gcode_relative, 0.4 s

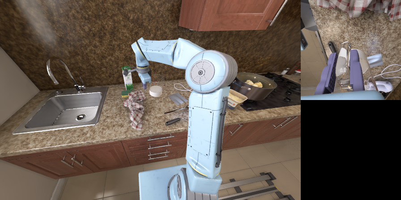R 531 136 1178, 1 0 -100, 98 19 1, 22. Base. Head -9 41. Camera 23 172 1504, 74 -11 -66, -15 -99 0

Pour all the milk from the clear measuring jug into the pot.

G91 G1 X-21.1 Y13.3 Z14.6 A0.3 B-0.2 C3.0 S0.1
